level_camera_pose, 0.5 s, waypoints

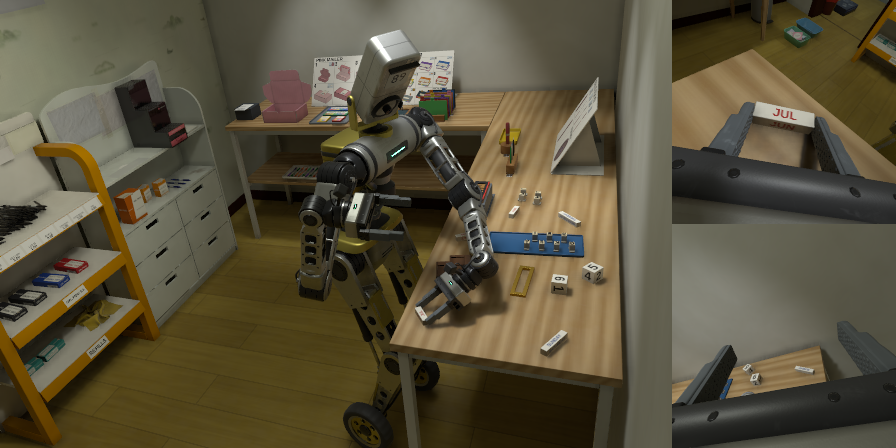R 63 613 1132, 96 10 -25, -26 18 -95, 110. L 109 991 1271, -84 51 -21, -24 0 97, 63. Base. Camera 1009, -7 47 88, 99 14 0
R516653533596510475474518405110 L527748568416551479476500597063 B500500500

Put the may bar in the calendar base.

L528740568416550479476500597053
